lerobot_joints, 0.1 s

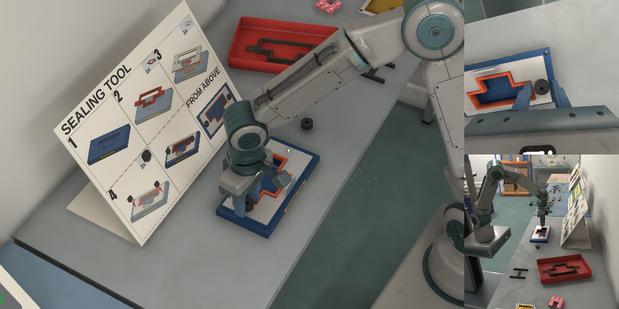R joints 24 28 56 115 -29 53 -132, 466 160 48, 0 1 -100, 1 100 1, 37. Torso joints 381. Base. Camera -48 834 1194, 41 -50 -76, -80 -60 -3
{"j1.pos": 23.7, "j2.pos": 27.8, "j3.pos": 56.1, "j4.pos": 114.7, "j5.pos": -28.7, "j6.pos": 52.6, "j7.pos": -132.1, "grip.pos": 33, "t1.pos": 380.7, "forward.pos": 0.0, "left.pos": 0.0, "turn_left.pos": 0.0}

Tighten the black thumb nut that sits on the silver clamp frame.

{"j1.pos": 21.4, "j2.pos": 26.6, "j3.pos": 52.9, "j4.pos": 114.4, "j5.pos": -26.1, "j6.pos": 52.1, "j7.pos": -121.9, "grip.pos": 19, "t1.pos": 380.7, "forward.pos": 0.0, "left.pos": 0.0, "turn_left.pos": 0.0}
